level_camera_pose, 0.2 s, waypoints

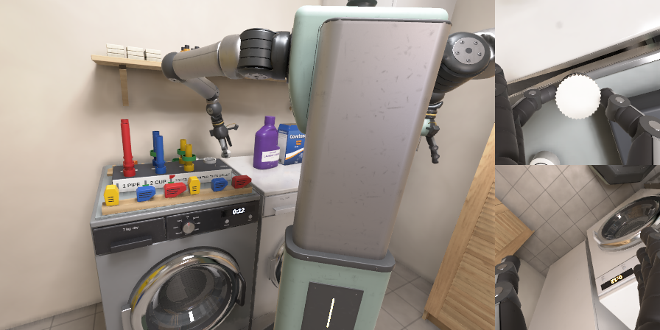R 640 198 849, 0 100 0, -99 0 15, 126, tips 0 -75 145, 23 74 147, 0 74 147, -23 74 147. L -94 313 1208, 27 95 17, 6 16 -99, 43, tips 0 32 145, 23 -85 142, 0 -29 146, -23 -87 141. Base. Camera 409, 2 30 95, 100 -6 0
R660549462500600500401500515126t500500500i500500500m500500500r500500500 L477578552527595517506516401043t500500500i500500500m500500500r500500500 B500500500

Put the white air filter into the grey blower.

L478574543519595524524519405028t500490497i500496497m500517496r500503501
